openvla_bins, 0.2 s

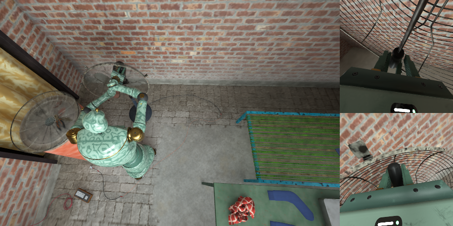R -440 -413 1377, 27 -86 44, 88 40 25, 26. L -467 -377 1411, 47 -87 -12, -87 -44 -23, 44. Base. Camera 2359, -4 -40 -91

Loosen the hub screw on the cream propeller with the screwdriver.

128 128 128 128 128 128 1 132 120 127 128 128 128 102 128 128 128
